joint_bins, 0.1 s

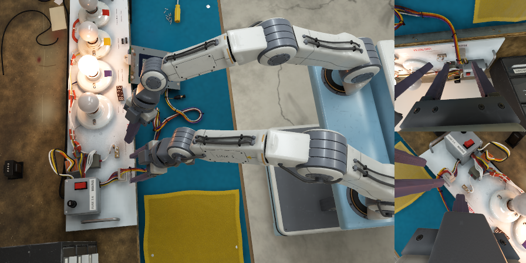R joints -5 52 58 31 46 -56, 944 -40 1022, 40 40 -82, 70 -72 -1, 0. L joints -15 43 74 -18 30 28, 930 51 1037, 58 0 -81, 0 100 0, 56. Torso joints 720. Camera 797 260 2021, -5 -29 -96, -100 9 2

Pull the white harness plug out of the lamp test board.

127 131 128 129 125 126 0 128 131 126 128 127 128 179 128
